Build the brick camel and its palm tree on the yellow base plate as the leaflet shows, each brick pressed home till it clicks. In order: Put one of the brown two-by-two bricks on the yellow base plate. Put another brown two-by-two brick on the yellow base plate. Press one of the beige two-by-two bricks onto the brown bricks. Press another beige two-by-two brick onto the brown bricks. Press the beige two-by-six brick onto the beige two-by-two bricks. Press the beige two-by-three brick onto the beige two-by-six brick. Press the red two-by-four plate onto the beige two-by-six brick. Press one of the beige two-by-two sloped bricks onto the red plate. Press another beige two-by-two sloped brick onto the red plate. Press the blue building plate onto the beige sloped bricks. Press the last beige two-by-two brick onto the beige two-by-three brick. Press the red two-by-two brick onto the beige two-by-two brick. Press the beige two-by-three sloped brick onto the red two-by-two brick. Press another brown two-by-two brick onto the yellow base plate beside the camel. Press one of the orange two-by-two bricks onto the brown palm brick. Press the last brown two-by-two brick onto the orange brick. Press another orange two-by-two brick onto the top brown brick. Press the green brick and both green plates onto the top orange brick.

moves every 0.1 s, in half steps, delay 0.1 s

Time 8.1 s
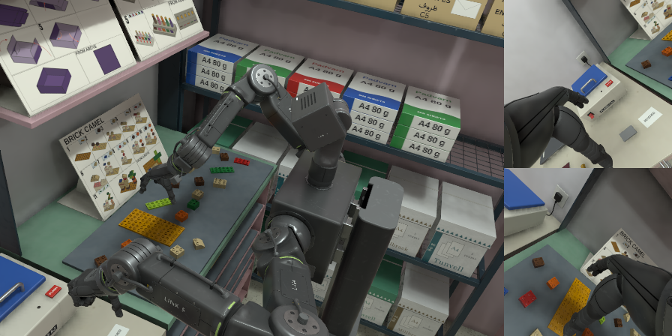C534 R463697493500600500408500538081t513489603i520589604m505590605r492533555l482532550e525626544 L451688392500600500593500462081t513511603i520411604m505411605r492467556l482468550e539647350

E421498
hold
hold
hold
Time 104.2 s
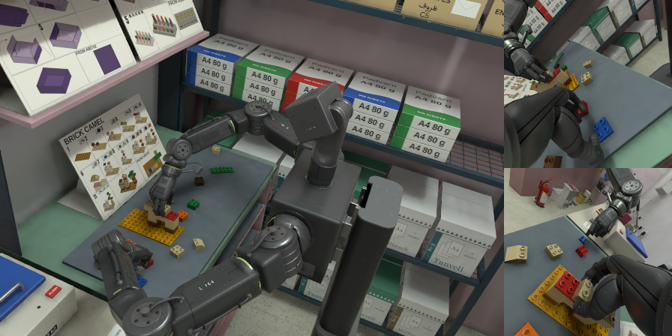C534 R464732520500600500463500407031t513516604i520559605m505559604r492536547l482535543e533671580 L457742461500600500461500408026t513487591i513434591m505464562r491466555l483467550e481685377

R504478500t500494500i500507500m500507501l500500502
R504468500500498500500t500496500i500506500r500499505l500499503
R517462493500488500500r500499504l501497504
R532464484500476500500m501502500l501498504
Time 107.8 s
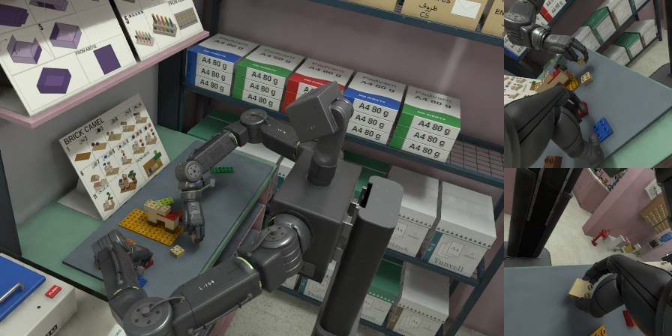C534 R491740506500600500532500405026t513522604i520560605m506560605r492534551l483533546e531678577 L457742461500600500461500408026t513487591i513434591m505464562r491466555l483467550e481685377

R459440528500546500500t502518495i499490498m499491498r500500498l500500498
R458446526500546500500t502515496i499491498m500493498r500501498l500501499
R457452529500546500500t501514496i499492498l500501499
R458458526498546501500t501513496i499493498m500494498
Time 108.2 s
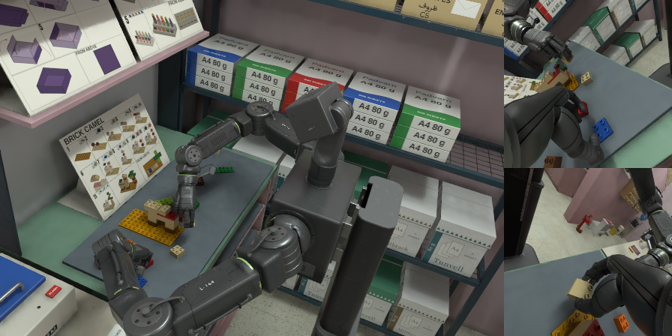C534 R484730510500600500506500400027t513521604i520560605m505560605r492534548l482533544e534671580 L457742461500600500461500408026t513487591i513434591m505464562r491466555l483467550e481685377

R459464528498546501500t502518495i499491498m499492498r499501499l500501499
R458472526501546502500t503525491i498487497m499489496
R459486528501546502500t504532486i498483495m499485494e503476501
R461500524500542500500t504532486r500501499l500501500
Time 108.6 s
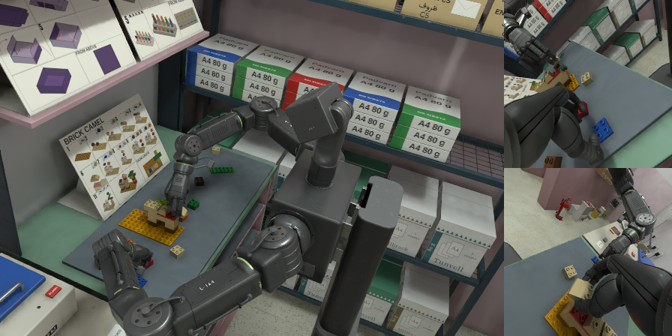C534 R475724515500600500475500403026t514522604i519560605m505560605r491535547l482535543e536667582 L457742461500600500461500408026t513487591i513434591m505464562r491466555l483467550e481685377

R473518518500530500500i498482495m500484494
R487528510t503531487m500485494
R498524504501506502500t502528489i499484495m500486495
Rt501524491i499486496m500488496
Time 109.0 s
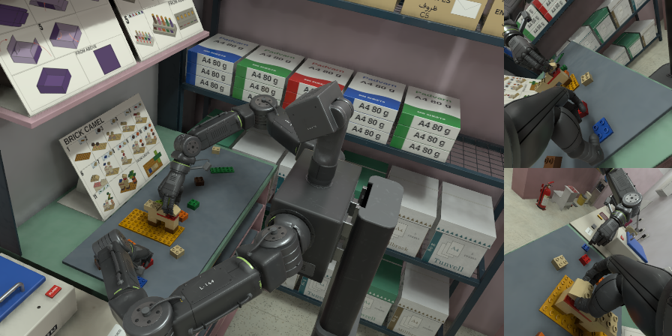C534 R471727517501600500463500407026t514522604i519560605m505560605r491536547l482535543e536666582 L457742461500600500461500408026t513487591i513434591m505464562r491466555l483467550e481685377

R503504501t501521493i499488497m500490497
Rt501519494i499489497m499491497
Rt501517495i499490498m499492497
Rt501516496i499491498m500492498
R499498503
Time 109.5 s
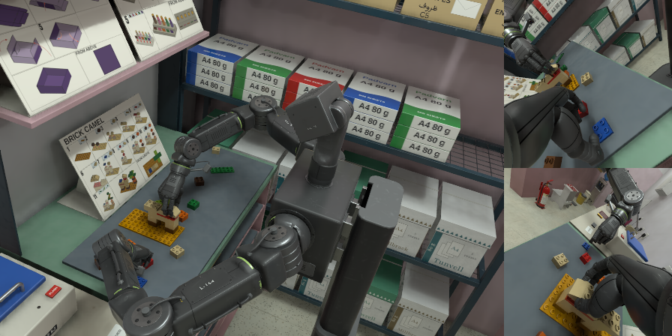C534 R471729518500600500462500407027t513521604i520560605m505560605r491536547l482535543e536667582 L457742461500600500461500408026t513487591i513434591m505464562r491466555l483467550e481685377

R495500503500498500500t501520494i499489498m500491497
R493502504500496500500t502522493m499490497
Ri499488497
hold
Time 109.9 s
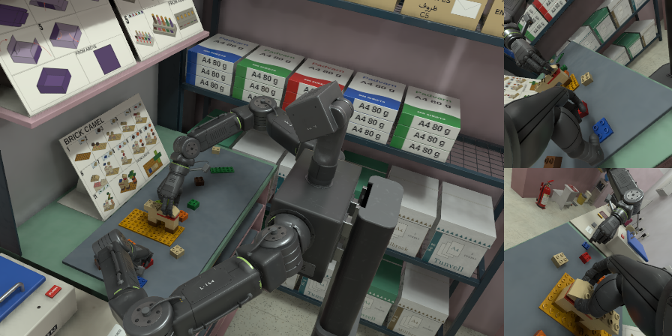C534 R470729518500600500463500407027t513521604i520560606m505560605r491536547l482535543e536667582 L457742461500600500461500408026t513487591i513434591m505464562r491466555l483467550e481685377

R503502501i499489497
R503504501t501521494m500491497
R503506501
R503510501
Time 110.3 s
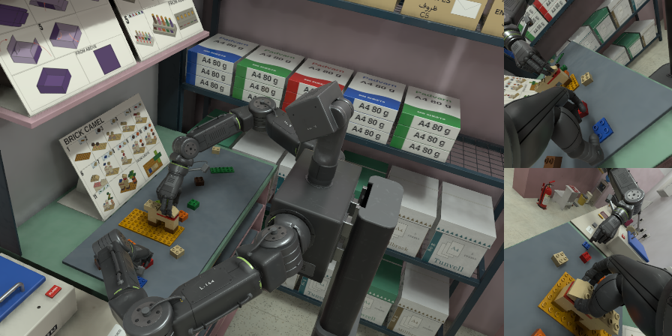C534 R470729518500600500464500407026t513521604i520560605m505560605r491536547l482535543e535668582 L457742461500600500461500408026t513487591i513434591m505464562r491466555l483467550e481685377

R503514501
R503518501
R503524501t501520494i499490498
R503522501t502521493
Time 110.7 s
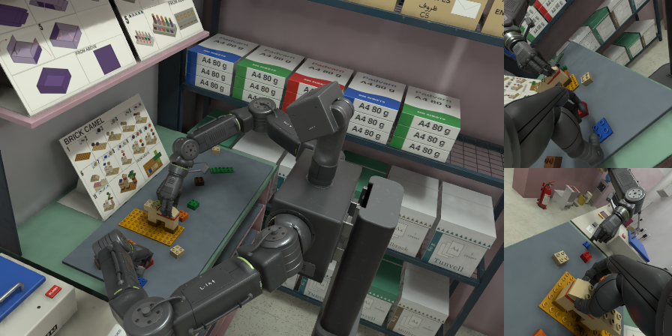C534 R470731518500600500464500407026t513521604i520560605m505560605r491536547l482535543e535669582 L457742461500600500461500408026t513487591i513434591m505464562r491466555l483467550e481685377

R501520502t502522492i499489497m500491497
R501518502t503527490i499487497m500489497
Rt503532487i498483495m500485495
Rt504537483i498481494m499483494
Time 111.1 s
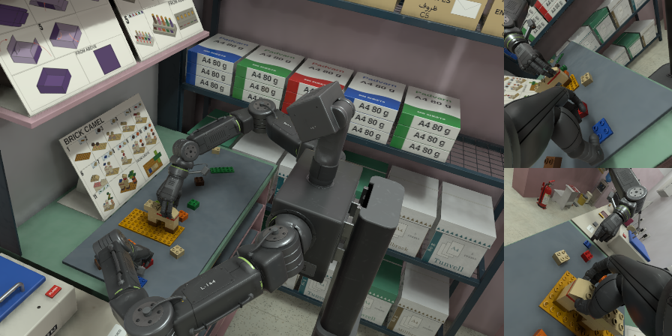C534 R470732518500600500464500407026t513521604i520559605m505559604r491536547l482535543e535670581 L457742461500600500461500408026t513487591i513434591m505464562r491466555l483467550e481685378

hold
Rt502528490i499486496m499488496
R503510501t501510498i499495499m500496499
R503506501t500499500i500501500m501500500
R503502501t500499500i500501500m501501500
R503498501t500499500i500502500m501502500
R503490501t500498500i500502500m500502500
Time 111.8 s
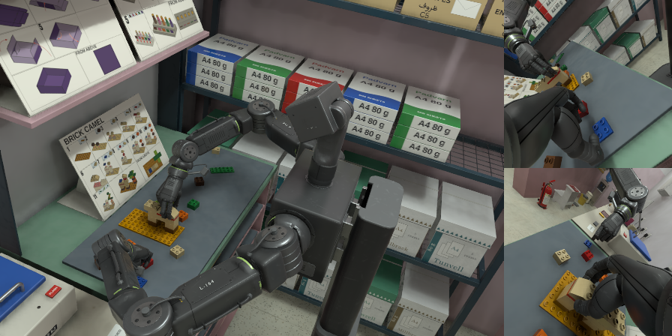C534 R470732518500600500464500407030t513518604i520561605m506561604r491536547l482535543e535670581 L457742461500600500461500408026t513487591i513434591m505464562r491466555l483467550e481685378

R503486501t500494500i500505500m500506500r500499501l500499501
R503476501t500493500i500506500m500507501r500498503l500500502
R506466503i500504500m500504501r500499505l500499503e503478501
R518452515l501498505
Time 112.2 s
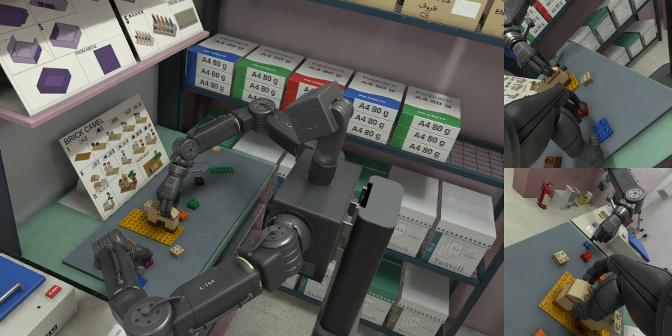C534 R470729518500600500464500407043t513512604i520567605m506568605r492534550l481535545e536668582 L457742461500600500461500408026t513487591i513434591m505464562r491466555l483467550e481685377

R537440532m499500500r500500502
R559432551t499500500r500500502l500500502
R574430566l500500502
R585432576r500500502e600478547
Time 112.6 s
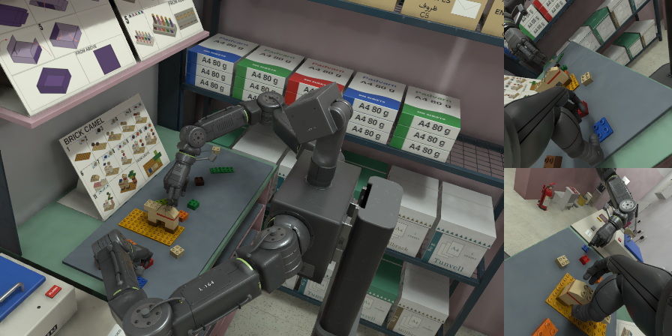C534 R476720524500600500464500407044t513511604i520567605m505568605r492534553l482533548e542664586 L457742461500600500461500408026t513487591i513434591m505464562r491466555l483467550e481685377

R588438579
R584448574499500498500r500500502
R574462566
R555484549
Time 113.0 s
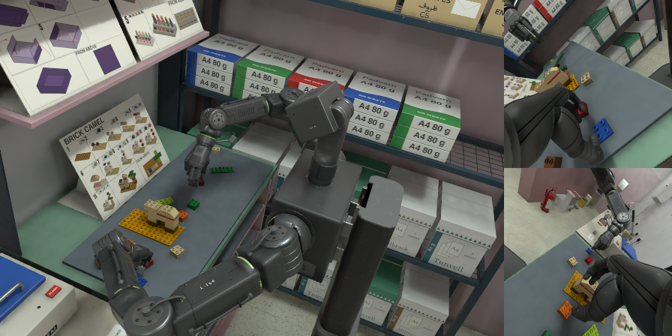C534 R490710537499600500464500407044t512511604i520567605m505568605r492534555l482533550e560661593 L457742461500600500461500408026t513487591i513434591m505464562r491466555l483467550e481685377

R537502532
R521510516
hold
hold
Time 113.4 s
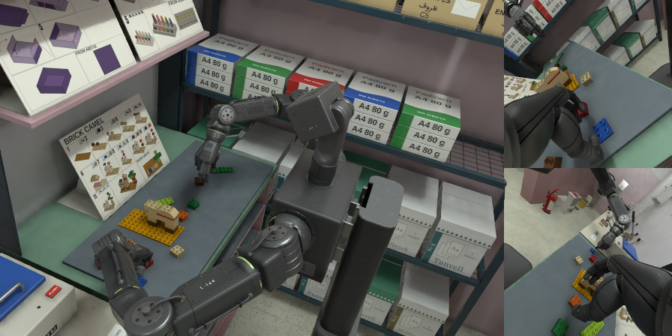C534 R496710543500600500464500407044t512511604i520567605m505568605r492534555l482533550e569663596 L457742461500600500461500408026t513487591i513434591m505464562r491466555l483467550e481685378

hold
hold
L500520500501498502500
L499540498501496502500
L499552498
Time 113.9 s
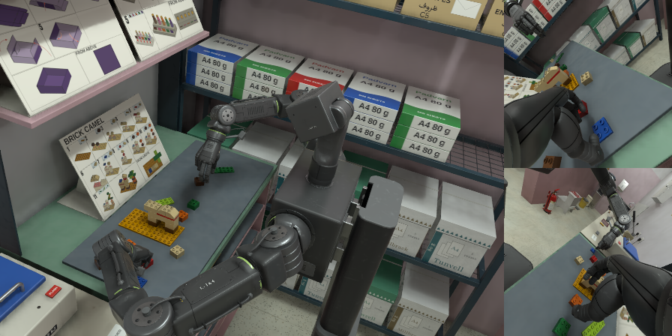C534 R496710543500600500464500407044t512511604i520567605m505568605r492534555l482533550e569663596 L457745461500600500462500408026t513487591i513434591m505464562r491466555l483467550e481686378

L500548500
L502538499
L502530499
L502520499
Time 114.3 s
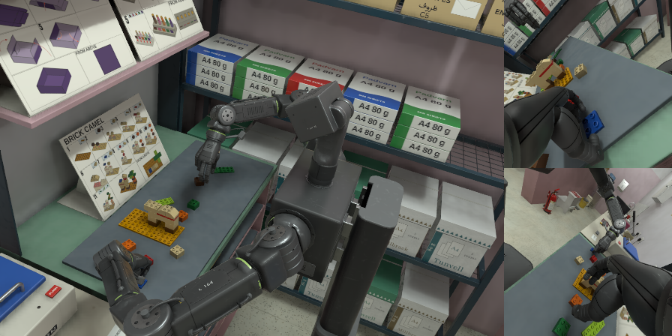C534 R496710543500600500464500407044t512511604i520567605m505568605r492534555l482533550e569663596 L457751461500600500462500407026t513487591i513434591m505464562r491466555l483467550e481689379

L503514501
hold
L502504499
hold
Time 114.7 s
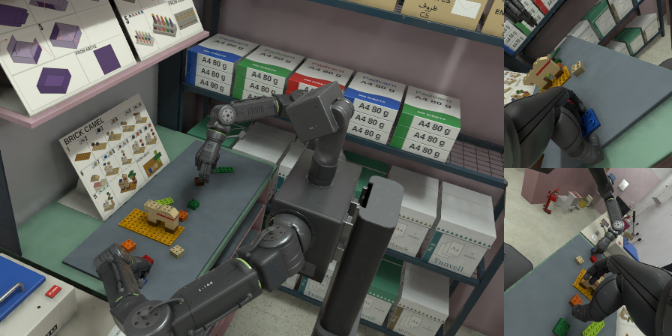C534 R496710542500600500464500407044t512511604i520567605m505568605r492534555l482533550e569663596 L457753461499600500462500407026t513487591i513434591m505464562r491466555l483467550e481690379

Lt501495500i501505501
hold
Li500505501
Li500505500
L501504495500500500500
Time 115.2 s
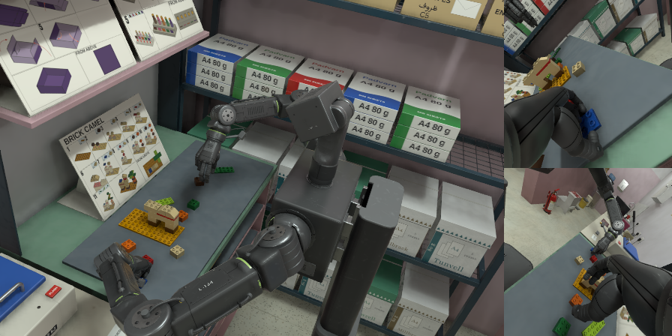C534 R496710543500600500464500407044t512511604i520567605m505568605r492534555l482533550e569663596 L457753462500600500462500407021t514483591i514436591m505464562r491466555l483467550e481690379

Lt500499500i501505500
Lt500498500
Lt500497500
Lt500501500i500501500
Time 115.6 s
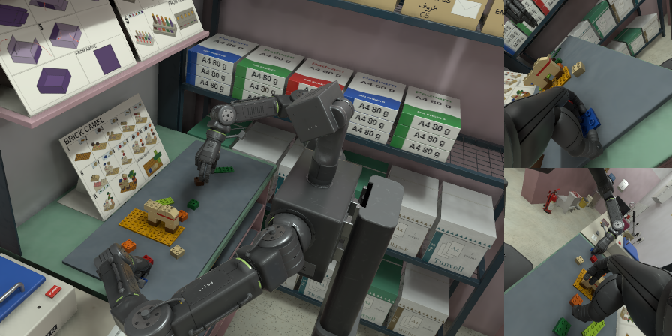C534 R496710543500600500464500407044t512511604i520567605m505568605r492534555l482533550e569663596 L457753461500600501462500407018t514482590i514439591m505464562r491466555l483467550e482690379

L501502497t500499499i500503499m500500498r500500498l500500498
L501498497i500503500m500500497
L501492497t500498500i500504500r500500497l500500498
L501484497m500500497l500500498
L502478499t500497500r500500498
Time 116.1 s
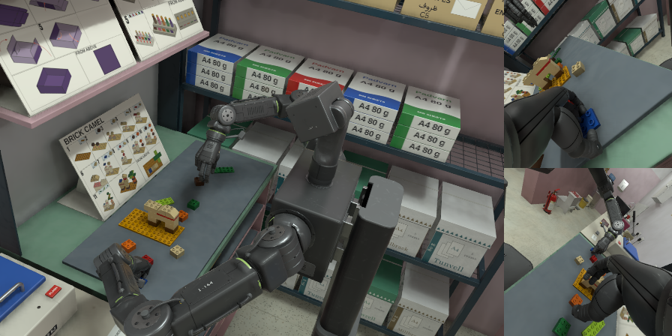C534 R496710543500600500464500407044t512511604i520567605m505568605r492534555l482533550e569663596 L457753461500600500462500407017t514481590i514440591m505464560r492466553l482467548e482689379

L502474499i500503499m500500497r500500498l500499498
L503472501t501496499r500499498
L502472499i500503499m500499498
L502472499t500498500i500502500r500499499l500499499
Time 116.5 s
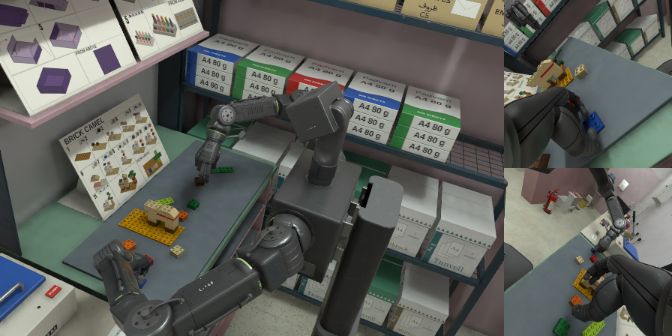C534 R496710543500600500464500407044t512511604i520567605m505568605r492534555l482533550e569663596 L457749461500600500462500407013t514479590i514443590m505464557r492466551l482467546e482688378

L502478499t500501501i500499501m500500505r500500505l500501504
Lm500500505
L502494499m500500505
Lm500500503
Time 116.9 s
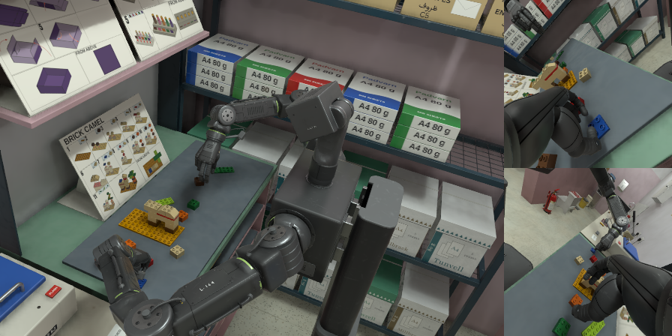C534 R496710543500600500464500407044t512511604i520567605m505568605r492534555l482533550e569663596 L457746461500600500462500407012t514478590i514443591m505463560r492466554l482467549e482687378

hold
hold
L500506500500490500500t499506500i499494500
L500514500500482500500t499508500i499492500
L500526500500482500500t499507500i499493500
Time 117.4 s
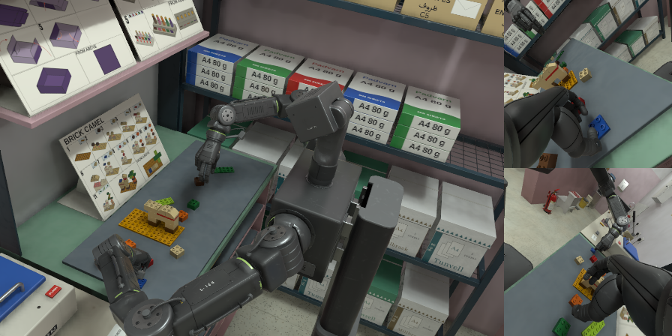C534 R496710543500600500464500407044t512511604i520567605m505568605r492534555l482533550e569663596 L457746461500600500464500407015t514480591i514441591m505463562r492466555l482467550e482687377

L502534499
L502532499
L502528499
L503520501
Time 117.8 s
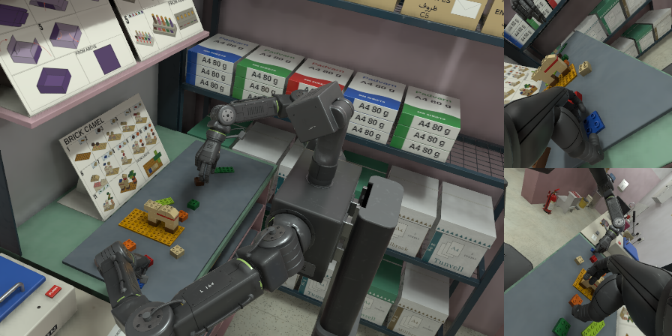C534 R496710543500600500464500407044t512511604i520567605m505568605r492534555l482533550e569663596 L456751461500600500471500404025t513487591i513434591m505463563r492466555l482467550e483689377

L503514501
hold
hold
Lt500497500i500502501
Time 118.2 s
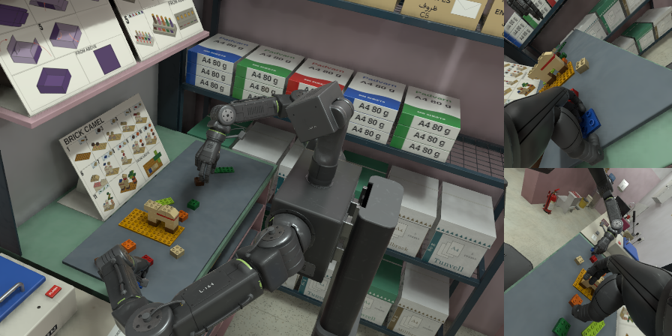C534 R496710543500600500464500407044t512511604i520567605m505568605r492534555l482533550e569663596 L456753461500600500471500404025t513487590i513435591m505463562r492466555l482467550e483690378

Lt501495500i501505501
hold
hold
Li500505500
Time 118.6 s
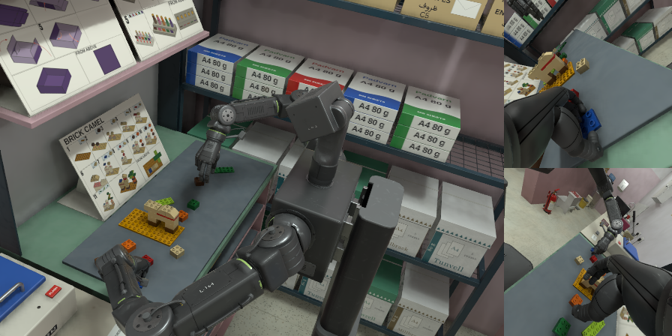C534 R496710543500600500464500407044t512511604i520567605m505568605r492534555l482533550e569663596 L457753462500600501471500404021t514483590i514436591m505463562r492466555l482467550e482690378

Lt500499500
Lt500499500
Lt500501500i500501500
Lt500498499i501504499m500500498r500500499l501500499
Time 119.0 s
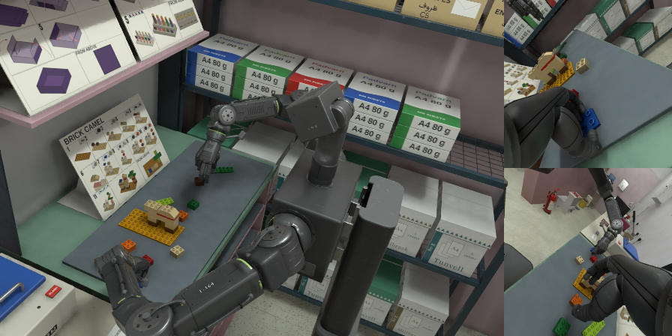C534 R496710543500600500464500407044t512511604i520567605m505568605r492534555l482533550e569663596 L457753462500600501471501404018t514481590i514438591m505463563r492466555l482467550e482690378

Lm500500497r500500497l501500498
L500502496
L500494496t500498500i500503500m500500497l500500498
L501488497r500500498l500500498
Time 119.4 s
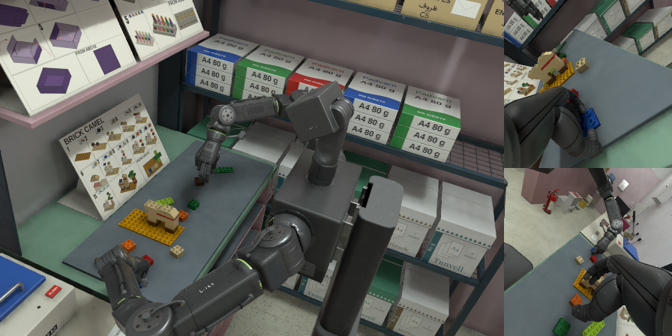C534 R496710543500600500464500407044t512511604i520567605m505568605r492534555l482533550e569663596 L456754461500600500471500404017t514481590i514440590m505463560r492466553l482467548e483690378

L501480497m500500497r500500498
L502476499t500497500i500503500l500499499
L502472499t500497499r500499498l500499499
L503472501t500496499
